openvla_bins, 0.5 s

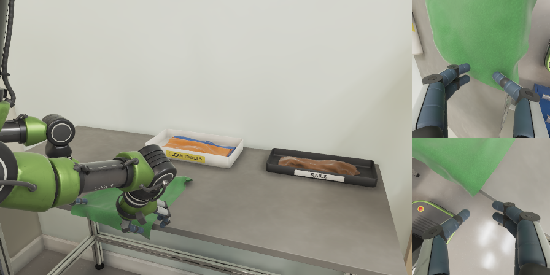R -143 223 878, 14 60 79, 92 -38 13, 40, tips 0 -29 146, 12 28 147, -12 28 147. L -356 164 1037, 26 57 78, -34 81 -48, 40, tips 0 29 146, 12 -28 147, -12 -28 146. Base. Camera 566, 0 -93 -37

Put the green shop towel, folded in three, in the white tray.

126 127 123 135 114 85 93 128 126 128 128 130 128 128 130 128 128 128 128 128 128 128 92 128 128 128 128 128 128 128 128 128 128 128 128
